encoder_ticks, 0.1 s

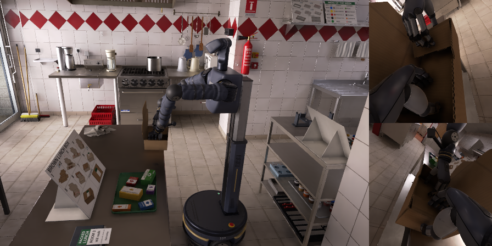R joints 49 57 -79 102 104 -33 -55, 451 -140 937, 6 22 -97, 24 94 23, 48, tips 16 18 124, 21 79 125, 4 83 125, -13 82 122, -27 84 109. L joints 96 12 -147 95 -12 -7 114, 481 16 898, 1 0 -100, -41 91 0, 51, tips 15 -14 125, 21 -80 126, 4 -80 125, -13 -81 121, -27 -83 110. Torso joints 829. Base. Camera 537 1677 1740, -14 -91 -38, -99 13 3
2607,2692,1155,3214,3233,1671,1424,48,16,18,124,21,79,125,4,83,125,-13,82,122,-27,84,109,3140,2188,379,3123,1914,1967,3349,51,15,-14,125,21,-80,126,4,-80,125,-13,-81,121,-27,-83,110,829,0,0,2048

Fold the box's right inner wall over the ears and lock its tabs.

2641,2663,1125,3193,3173,1635,1478,28,16,32,122,21,72,125,4,75,125,-13,77,122,-27,80,109,3116,2193,386,3105,1904,1973,3343,48,17,-19,125,22,-83,126,3,-80,126,-13,-81,121,-27,-83,110,828,0,0,2048
